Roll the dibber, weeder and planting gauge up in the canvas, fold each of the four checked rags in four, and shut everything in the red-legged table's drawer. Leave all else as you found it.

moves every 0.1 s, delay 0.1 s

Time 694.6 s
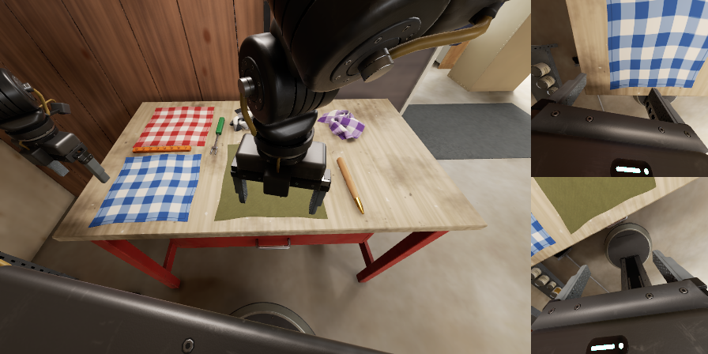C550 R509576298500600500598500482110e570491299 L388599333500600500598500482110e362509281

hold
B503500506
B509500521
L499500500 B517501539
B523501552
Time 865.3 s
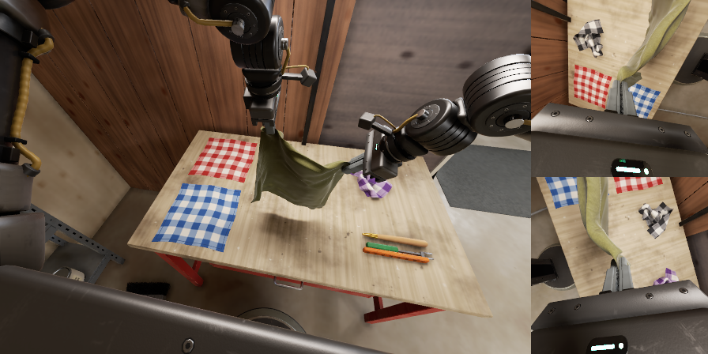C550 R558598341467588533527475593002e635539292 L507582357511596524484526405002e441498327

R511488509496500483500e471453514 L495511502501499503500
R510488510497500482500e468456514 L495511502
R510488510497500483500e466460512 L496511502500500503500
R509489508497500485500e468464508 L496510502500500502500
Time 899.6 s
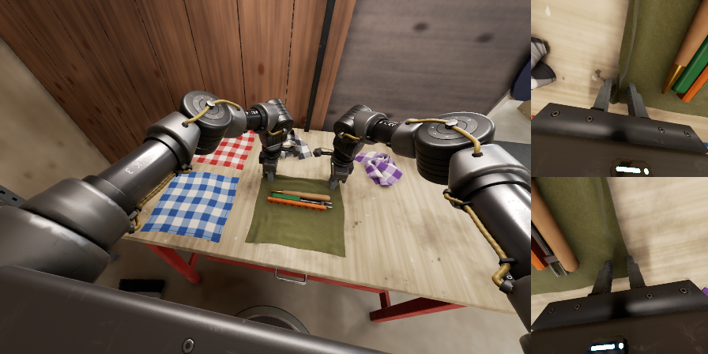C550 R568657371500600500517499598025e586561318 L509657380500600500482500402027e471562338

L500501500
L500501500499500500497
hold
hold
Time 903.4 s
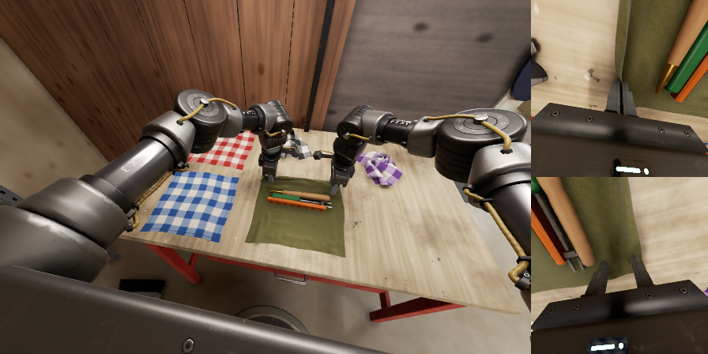C550 R566654365500600500518499598040e593558317 L509657377500600500483500402002e468562339

R500500501
R501501503
R501502505
R502503506
R502504506
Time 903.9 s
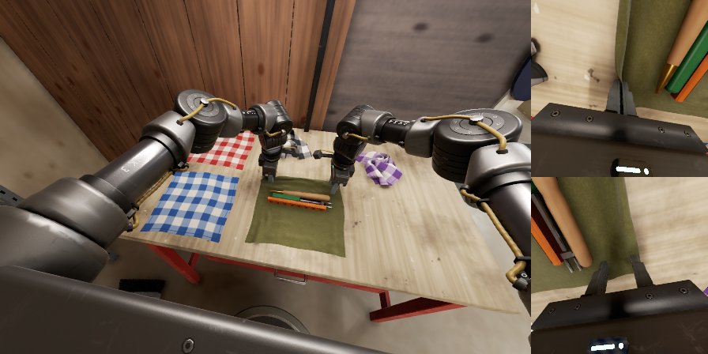C550 R567655367500600500518500598040e591559317 L509657377500600500483500402002e468562339

R502505505
R501506503
R500506501
R500504500
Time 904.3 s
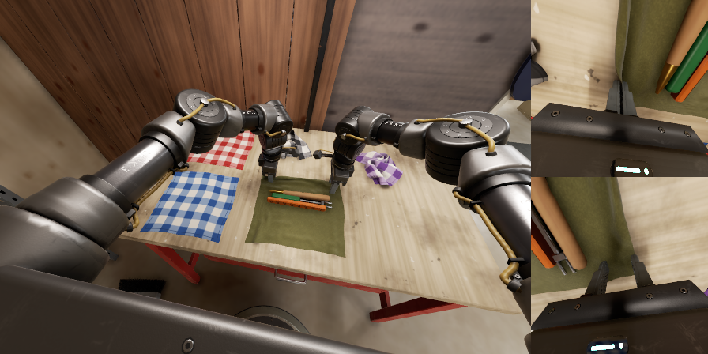C550 R567657368500600500518500598040e589560317 L509657377500600500483500402002e468562339

R500502500
hold
R500502500
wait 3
R500502500500500500495
R500502499
R500502498500500500490
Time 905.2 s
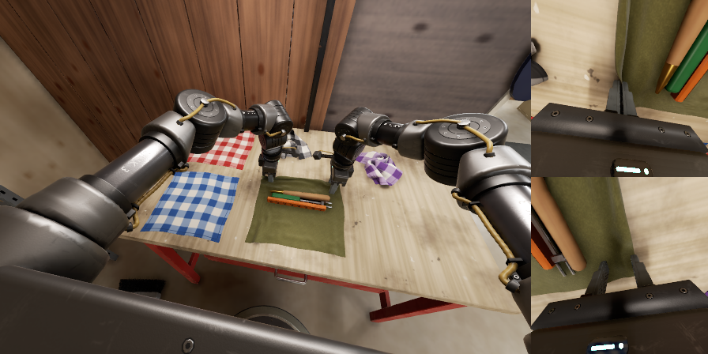C550 R567657368500600501518499598040e590560317 L509657377500600500483500402002e468562339

R500502497
R500502497499500500490
R500502497
R499502496500500500490
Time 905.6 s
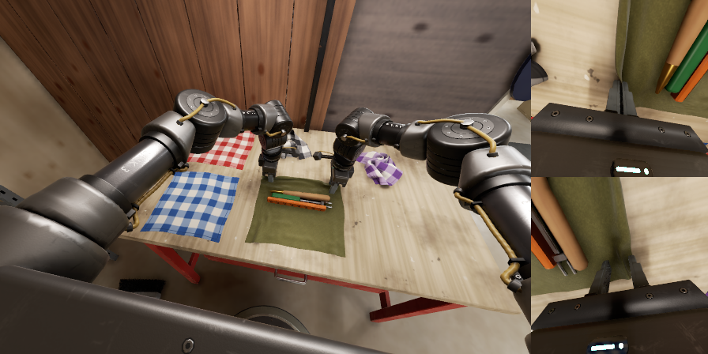C550 R567657367500600501518499598030e590560317 L509657377500600500483500402002e468562339

R499502496
R499502496500500500494
hold
R500502497499500500496
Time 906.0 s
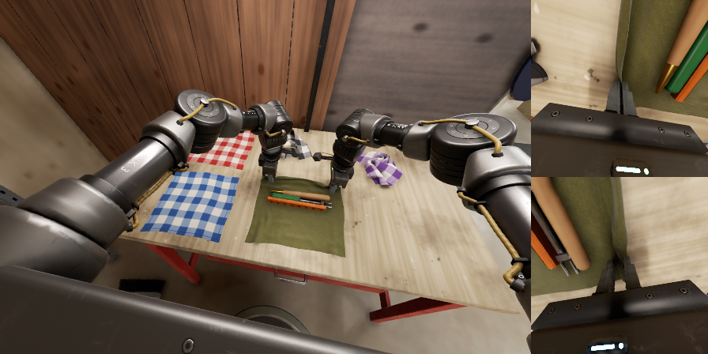C550 R567657366500600501518499598016e592560317 L509657377500600500483500402002e468562339

R500502496
R500502496499500500494
R499502496500500500494
R500503496
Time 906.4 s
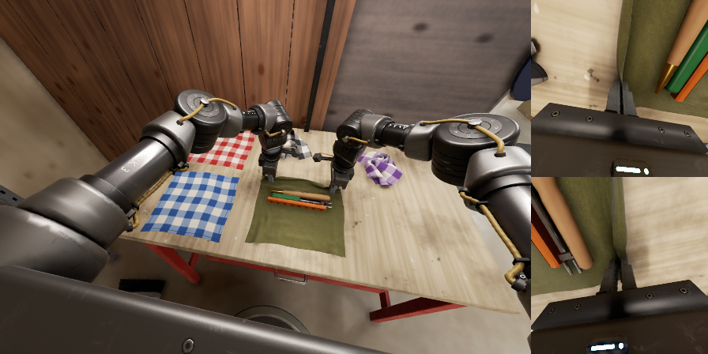C550 R567657365500600501518499598008e593560316 L509657377500600500483500402002e468562339

R500502496
hold
R500502498
hold
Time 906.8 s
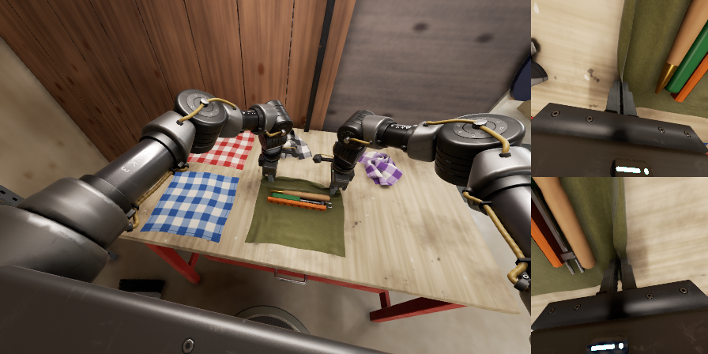C550 R567657364500600501518499598008e594560316 L509657377500600500483500402002e468562339

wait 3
R500501499 L499500500501500500500
R500500498501500500500 L499498499
R500498498502500499500 L499495498502500500500
R500495497503500499500 L500492497504500499500
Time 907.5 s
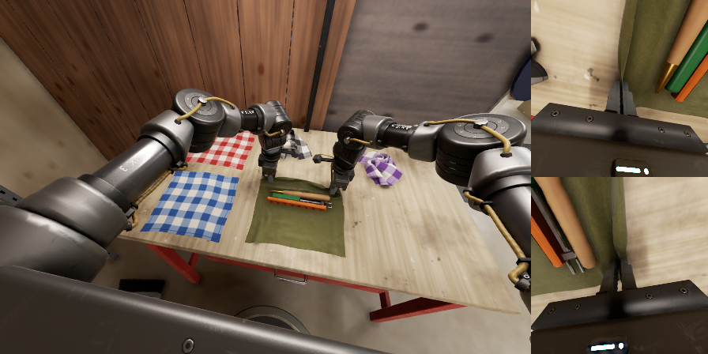C550 R567657363500600502518498598008e596559316 L509657377500600501483501402002e466561340

R499492496504500499500 L500490496505500499500
R499491496505500499500 L499488494505500499500
R499490496506500499500 L499488494506500499500
R499491496506500499500e512490496 L499488494506500499500
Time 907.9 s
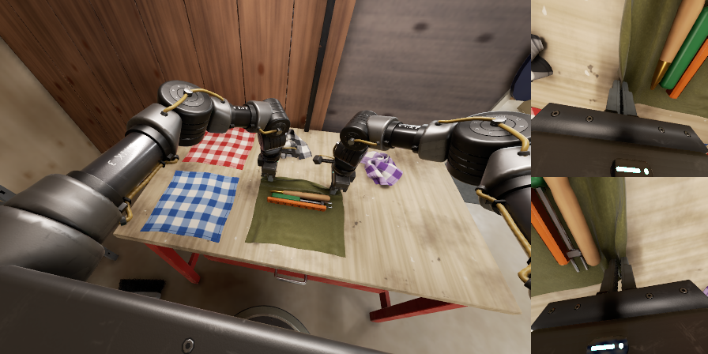C550 R567654362502600508518492598007e601557314 L508653375501600508483508402002e459557342

R499492495506500499500 L499490493506500499500
R499493494507500499500 L498491492506500499500
R499493494507500499500 L498491491507500499500
R499494493507500499500 L498493490508500499500
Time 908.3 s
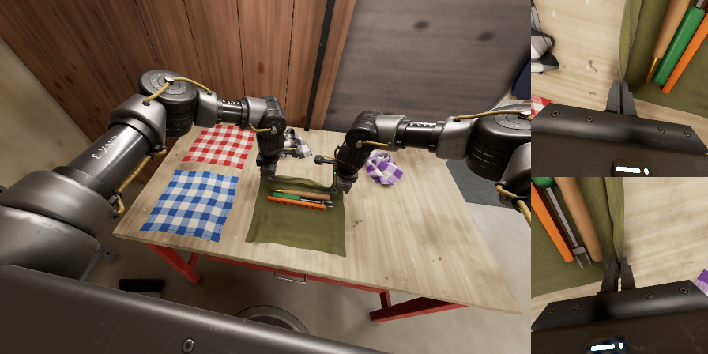C550 R566650360503598518518482597007e606553312 L508647372503599517483517403002e453553343

R498495492508499499500 L499494490508500498500
R499495492508500498500 L498495490508500498500e492493501
R499496492508500498500 L498495489508500499500
R499496492508500498500 L498496489508500499500
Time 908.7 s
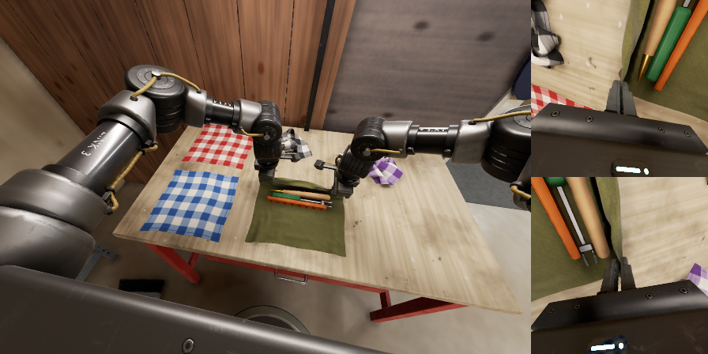C550 R565647357506596529517471594006e609552311 L507645368505596528483529406002e450550343

R499498492508500499500 L498498489508500499500
R498499492508500499500 L498500489509500498500
R498500492509500498500 L498502489509500498500
R498499492509500498500 L497503489509500499500
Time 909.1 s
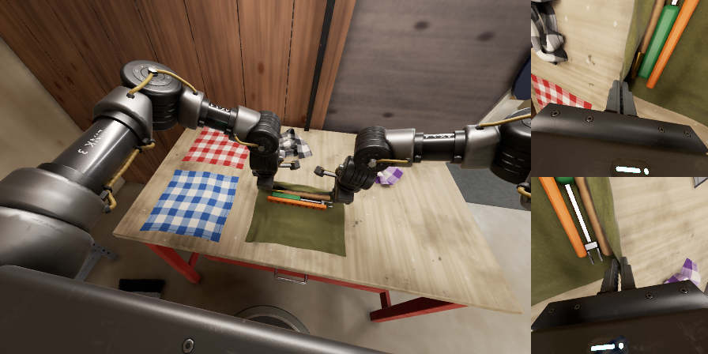C550 R565646353507591540516460590006e611553310 L506644364507591540484540410002e449551343

R498500492509500498500 L497503489509500499500
R499501492509500498500 L498503489509500498500
R498501492510500498500 L499503489510500498500
R498501492510500499500 L499503490510500499500
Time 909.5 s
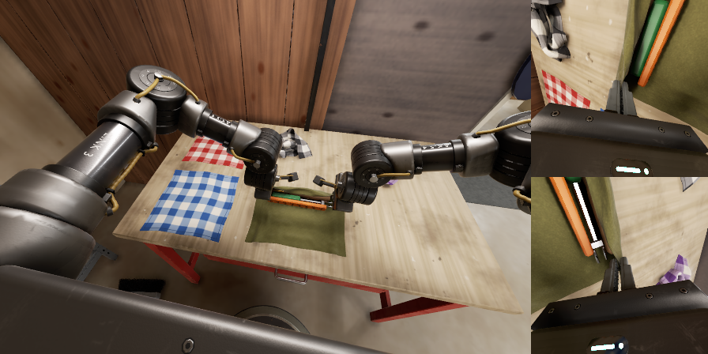C550 R564646350510585552515447584006e610555310 L505645359509585551485552416002e452553343

R499501492509500498500 L498504491509500499500
R499501493508500498500e491505505 L499504492508500499500
R499501495506500499500e492503503 L499502495506500499500e515502497
R499501497 L500501496504500499500e514497498
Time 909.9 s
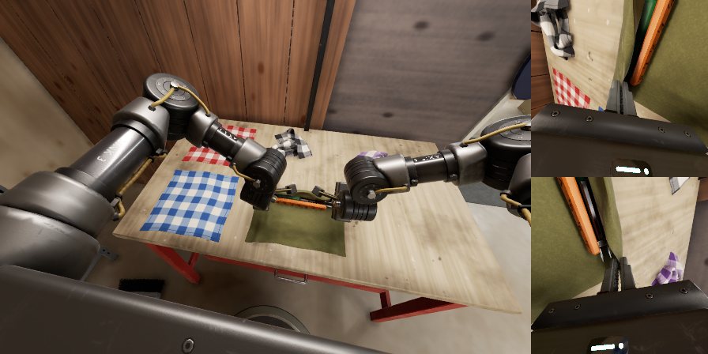C550 R564647347511578562514437576006e607558311 L505647356511578561486562423002e458556342

R500501498501500500500
hold
R500500500
hold
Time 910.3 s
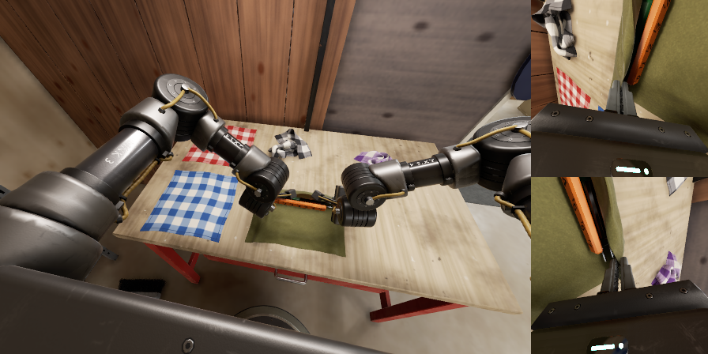C550 R564648347511577563514436575006e607558312 L505647355511577563487564424002e460556342

hold
hold
R500500499501500499500 L500500499501500500500e505498499
R500500498503500499500 L499500499503500500500e511496498
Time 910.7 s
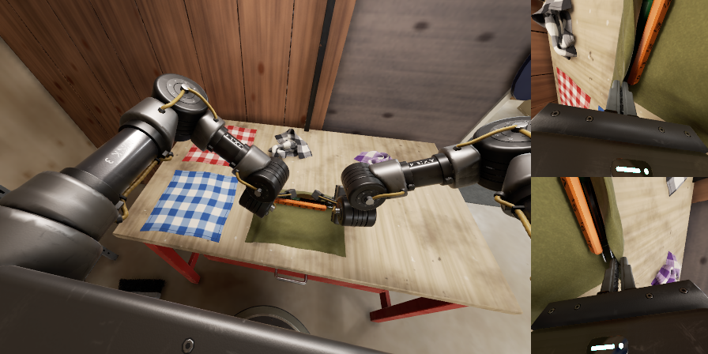C550 R564647347512577563514436575006e606558312 L505647355511577563487564424002e460555342

R500500496505500499500 L498500497505500499500e518496496
R500500495506500499500 L498500496506500499500
R500501495507500499500e484506506 L498500495507500499500e525501493
R500500496507500499500e480503507 L499499496507500499500e528500491
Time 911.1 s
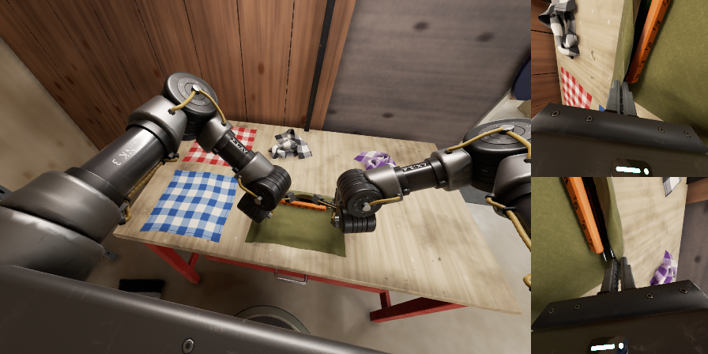C550 R564647345513572569513430571006e602560313 L504647354512572568488569429002e468555340

R499500496505500499500e479501507 L500499497505500499500e525499492
R500499497503500499495e483499506 L500499498503500500500
Re490498503 L499499499502500500500e511498496
hold
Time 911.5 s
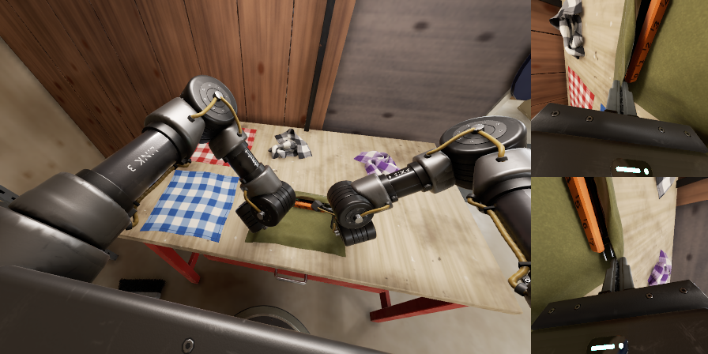C550 R563647344513567573512426566003e596560316 L504647353513567573488574434002e475554337

hold
hold
hold
hold
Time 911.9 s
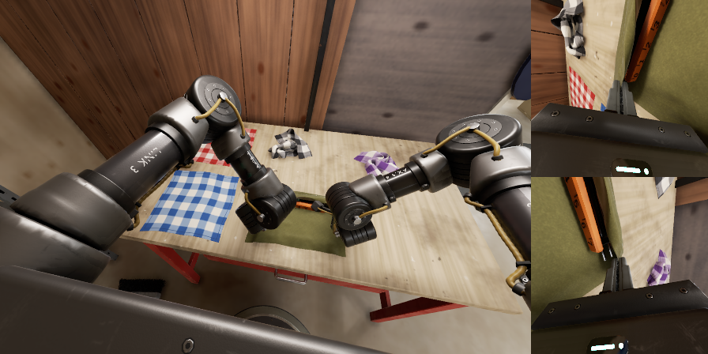C550 R564647344513567573512426566002e596560315 L504647353513567573488574434002e476554337

Re497497501 Le503497499
R500500500500500500510e494494502 L500499501500500500510
R500499501500500500508 L500498501500500500508e503494499
R500498502500500500517 L500498501500500500517
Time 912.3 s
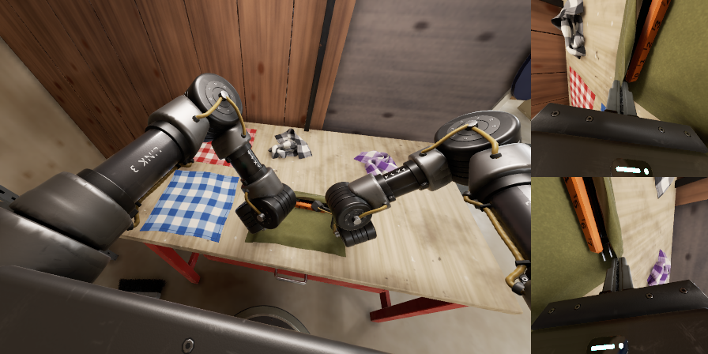C550 R564647344513567573512426566002e594558316 L504647353513567573488574434008e477553337

R500497502 L501497502
R501497501500500500517 L501497502500500500513
R500496499499500500500 L500496500499500500500
R499495497 L499496497498500500500
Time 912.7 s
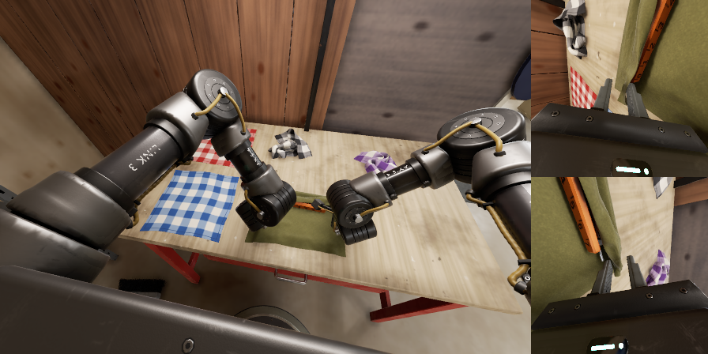C550 R564646345513567573512426566027e595557316 L504645353513567573488574434027e476551337

R498495493498500500500e495492503 L498495493497500500500e503491499
R498495489496500501505e494487503 L497495490496500501505e506486498
R498494487495500501500e492483503 L497494487496500501500e504488497
R498494486495500501500e491483502 L496495485495500501500e499491499
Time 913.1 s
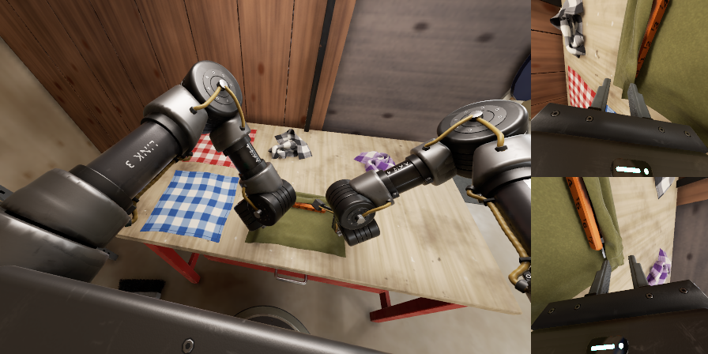C550 R563644341513571570513429570032e593553317 L503643350513571569488571430032e477547336

R498494485493500501500e493479503 L496496484493500501500
R498497484491500501504e497477500 L496497485491499502504
R497498483488500502500e509480497 L496498484488499502500
R498499483486500503500e520485494 L496499483486500503500
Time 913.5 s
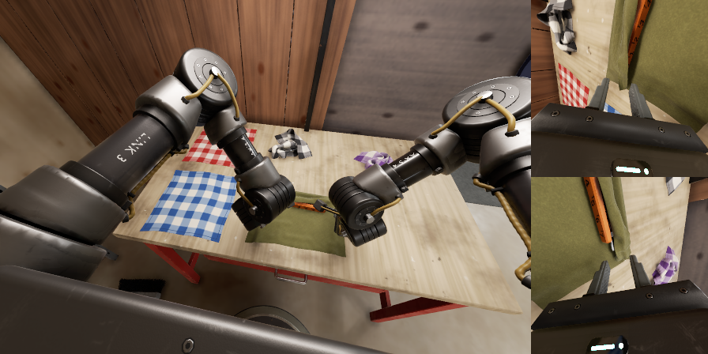C550 R562642334511579561514438578036e592544317 L502642343510579560487561422036e473542338

R498500482484500503500 L496500483484500503500
R497500482483500503500 L497500483483500503500
R496500482483500503500 L496500482483500503500
R496500481483500503503 L496500482483501503503
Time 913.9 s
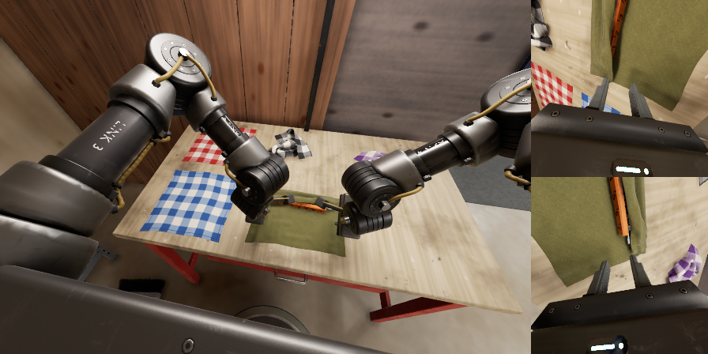C550 R561642327508591541516458590036e601540314 L500642336506591540484541410036e462539340

R497501481483500504500 L496500483483501502500
R498500482483500504500 L496500483483500502504
R497500484485500503500 L497501484485500503500
R498500486487500502500 L498501487487500502500
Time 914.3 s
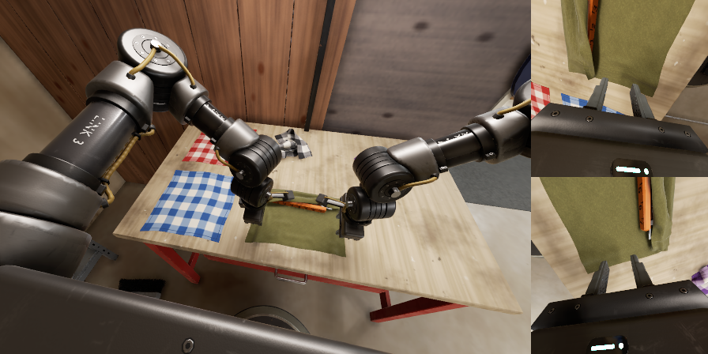C550 R560642319503598519517481597039e607538311 L498642329503598518482518403040e454538342

R498500490491500502500 L498500491491500501500
R499500494494500501500 L498500494494500501500
L499500497
hold
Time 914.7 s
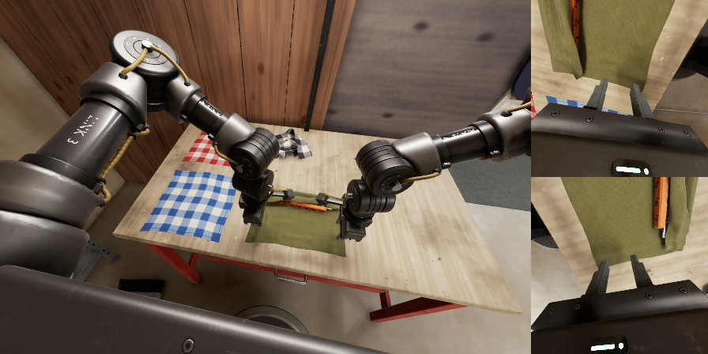C550 R559642317502600509518491598039e608539310 L498642326502600509482509402040e451539342

hold
R499500501500498500500 L499500500
R498500503499496500508 L499500499499500500500
R496499507499492500500 L498500499499500499500
R494499511499489499514 L497500498499500499500e496498500
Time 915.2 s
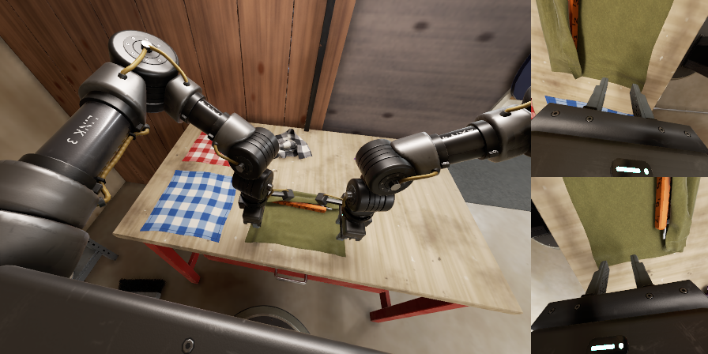C550 R559643317501600508514492599039e608539311 L498642326502600508482508402040e450539343

R492498513499486499500 L496500498498500499500
R491498514498483499508e489494504 L496500498498500498500
R492498515498482499500 L495500497498500498500
R491498516499482499506 L495500497498500498500
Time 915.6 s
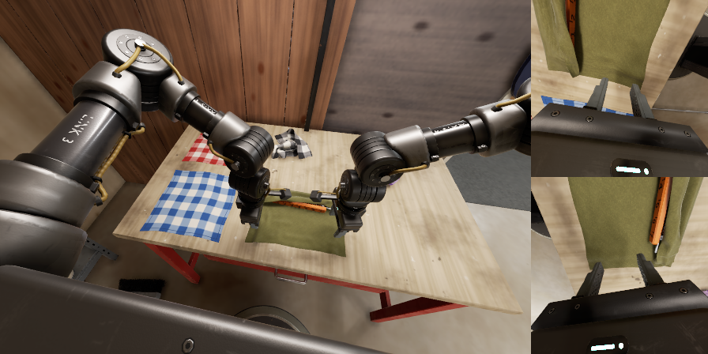C550 R556642323501600506492494599060e603537312 L496642325504600506483506402040e447539343

R491498516499482499500 L495500497
R491498516498482499507 L496500497498500499500
R492498516498482500500 L496500497498500498500
R491498516498482500507 L496500498498500498500
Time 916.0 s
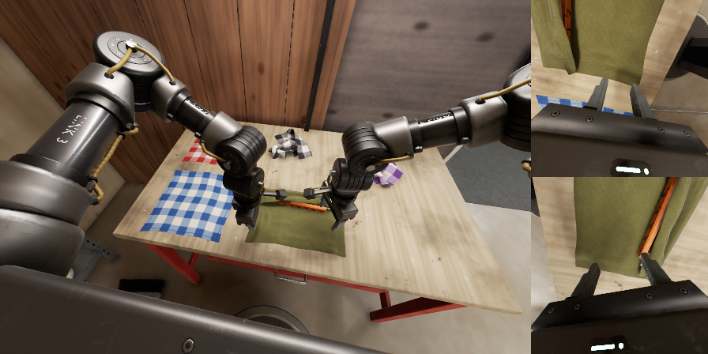C550 R552641330501600504467497594073e599536314 L494642324506600503483504402040e443540343

R491498516499482500500 L495500498498500498500
R491498516499482500507 L495499497498500498500
R491499516499482500500 L496499497498500498500
R492499516499482500504e482496504 L496500497498500499500
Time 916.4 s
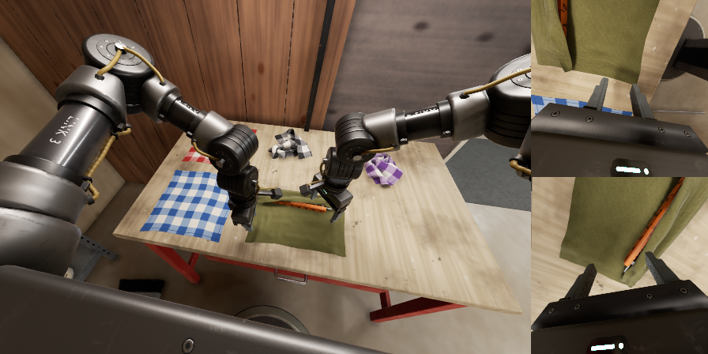C550 R549641336500600502444499583087e594536315 L492642323509600500483502402040e438540343

R492500517499482499500 L497501497498500499500
R492501518499482499503 L497501497499500498500
R492503519499482499500 L498501497499500498500
R493503519500482499503 L498501497499500498500
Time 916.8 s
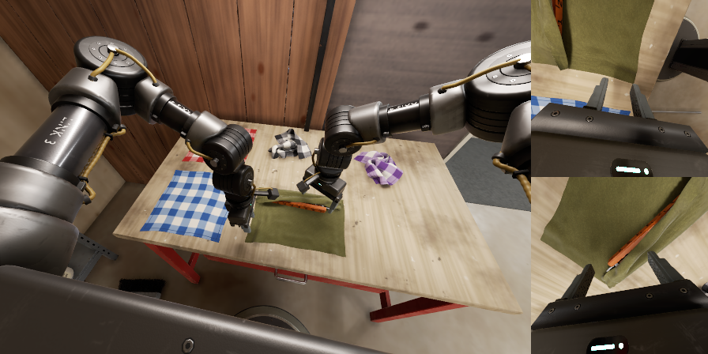C550 R545641343501600500424501565094e586535317 L491643322511599498483500402040e434542343

R494504520500482499500e484508504 L499501497500500498500
R494504520500482500503e485511504 L499501497500500498500
R493505521500482500500e482511504 L499501497499500498500
R493505521500482499503e483510503 L499501497499500498500
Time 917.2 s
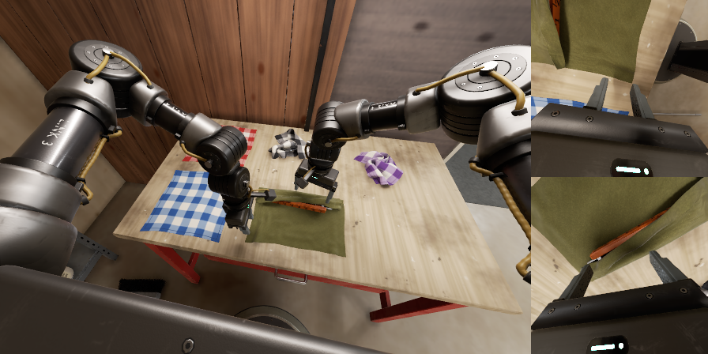C550 R542643352502600500410502543100e579538319 L490643321514599497483500402040e432543343

R493505518500484499500e483514503 L499501497500500498500
R495506516500486499500e487514502 L499501498500500498500
R497508512500490499500e488513502 L500500498
R498510507500493499500
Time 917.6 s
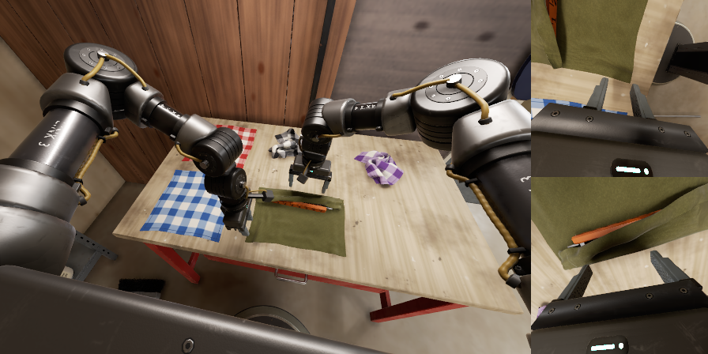C550 R540644359503600500403503522103e573543319 L490643320517599497483500402040e430543343

R499510504 L500500499
R500511501500499500500
R500507500e501510500
R500505500e503510501
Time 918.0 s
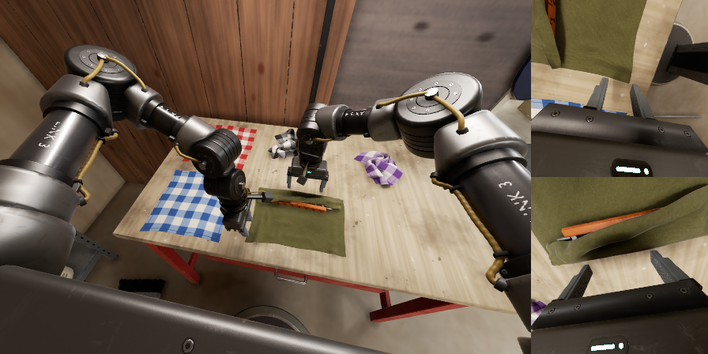C550 R540649361504600500402504518103e571548320 L490644320517599497483500402040e430544343

Re502506500
hold
hold
R499500498
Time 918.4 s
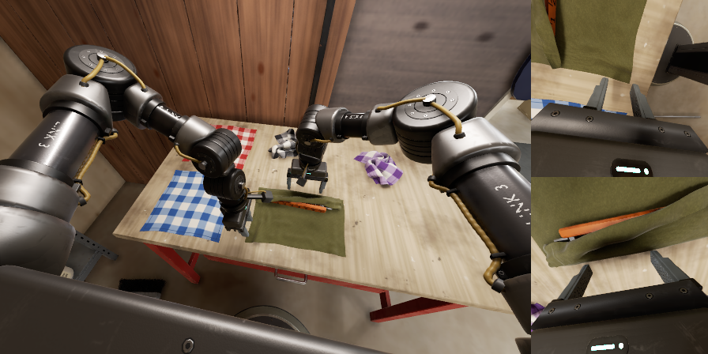C550 R540650361504600500402504518103e572549320 L490644320517599497483500402040e430544343

R499500497
R499500496
R499500494
R499500492
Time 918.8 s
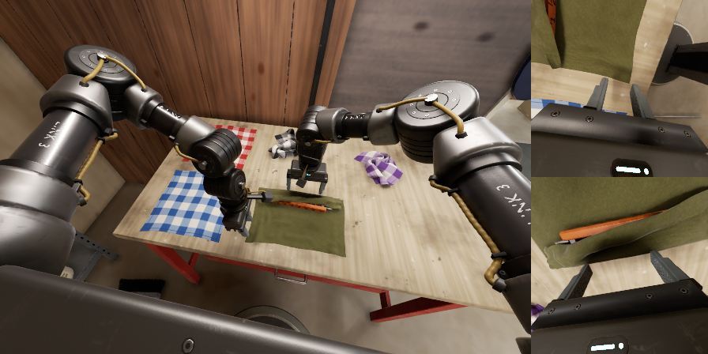C550 R539650359504600500402504518103e572549320 L490644320517599497483500402040e430544343

R499499491
R499499491
R498500490
R498500490
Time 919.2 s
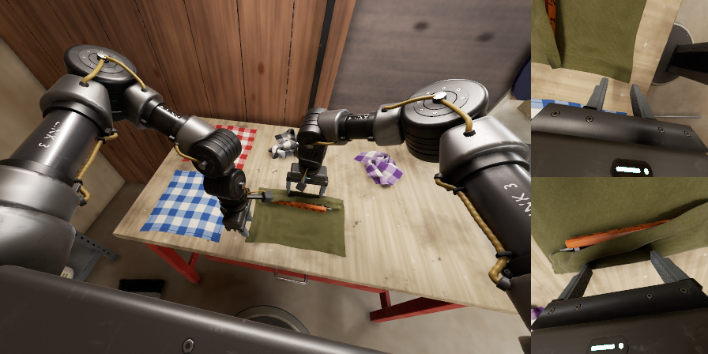C550 R538650355504600500402504518103e575548320 L490644320517599497483500402040e430544343

R498500491
R499500491
R499500491
R498500490
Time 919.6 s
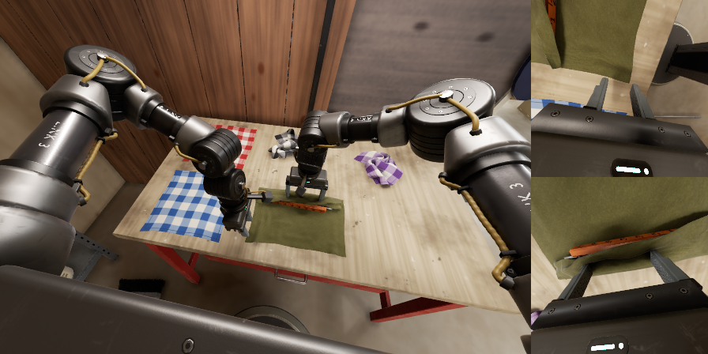C550 R538650351504600500402504518103e576548320 L490644320517599497483500402040e430544343

R498499490
R498499490500500501500
R498499490
R499499491
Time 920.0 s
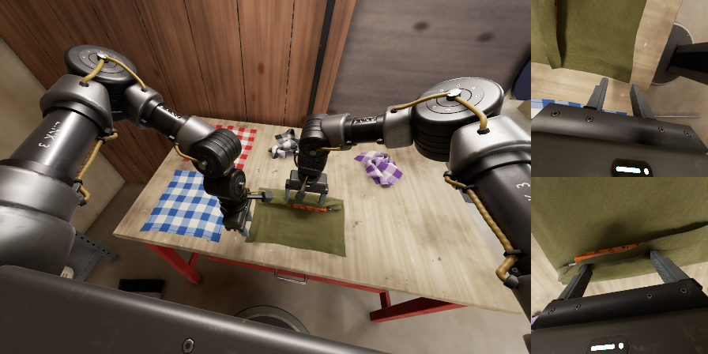C550 R537650347503600500402503518103e579547319 L490644320517599497483500402040e430544343

R499499491500500501500
R498499491
R498500490
R498500491500500501500
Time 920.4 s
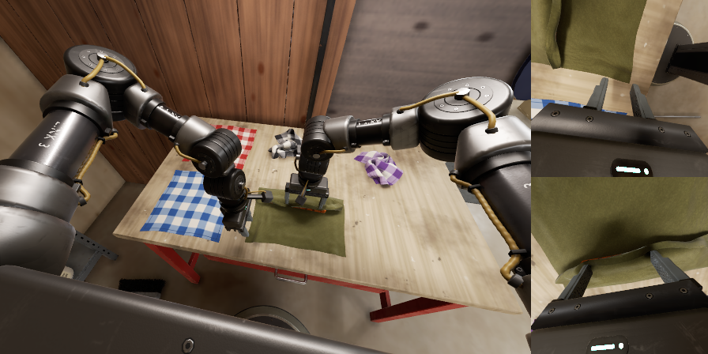C550 R536650344502600500402502518103e580547319 L490644320517599497483500402040e430544343

R498500490
R499500490
R499500490
R498500491
